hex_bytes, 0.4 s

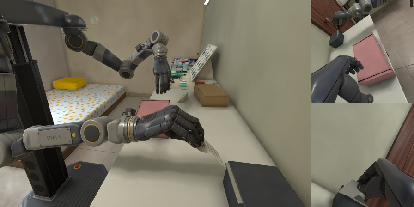R 99 214 307, 87 47 -15, 46 -88 -8, 0, tips 14 41 124, 20 50 126, 3 53 126, -12 45 120, -27 49 110. L 15 224 713, -1 100 6, -9 -7 99, 70, tips 15 -4 124, 21 -89 125, 4 -89 125, -12 -89 122, -27 -92 108. Base. Camera 1149, 0 39 92, 100 -1 0

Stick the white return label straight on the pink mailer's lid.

BBB6E95947F784E7D6FFF80B8547C87FF7C87EA80A7E27F380080080080080080080180580080080080044B800800800800800800800800800800800800800800800800800800
